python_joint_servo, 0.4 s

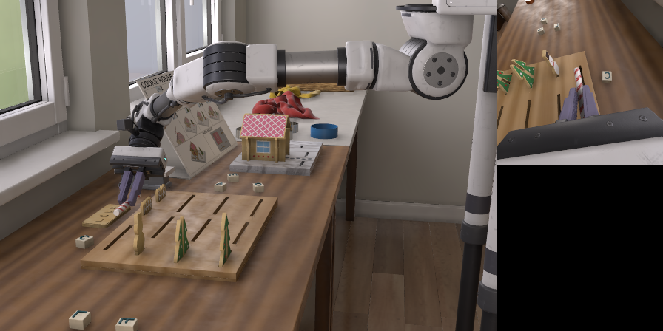R joints -16 92 116 70 109 107 -143, 832 4 86, 0 77 -64, 100 0 0, 12. Torso joints 651. Base. Camera 305 1237 511, 21 -94 -26, -98 -21 0
arm.servo_j([-0.279, 1.599, 2.024, 1.214, 1.905, 1.866, -2.494])
arm.gripper.move(0.012)
torso.move(0.651)
base.move(0.000, 0.000, 0.000)

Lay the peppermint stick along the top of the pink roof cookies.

arm.gripper.move(0.009)
base.move(-0.005, -0.062, 0.001)
